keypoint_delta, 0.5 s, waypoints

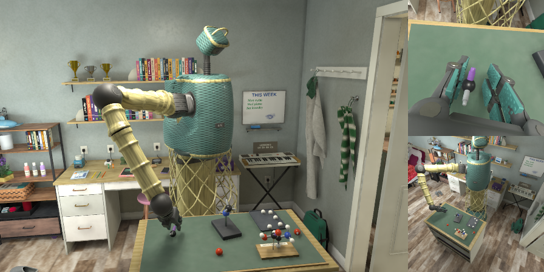R -147 703 1147, 13 77 63, 98 0 -20, 36. Camera 769, 0 25 97, 100 1 0

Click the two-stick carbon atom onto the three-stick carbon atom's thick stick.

R495524497500501499500501499
